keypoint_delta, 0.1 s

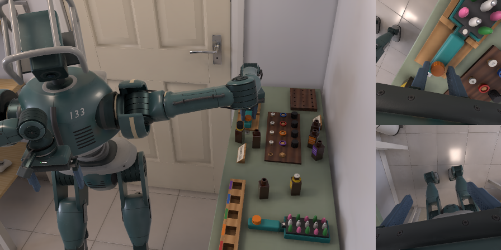R -401 710 686, 0 100 0, -100 0 -1, 110. L 176 903 1194, -1 100 0, 98 1 17, 35. Base. Camera 952, -5 61 79, 100 7 0

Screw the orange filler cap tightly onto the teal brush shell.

R500500500 L500498501500501515501501482 B500500500
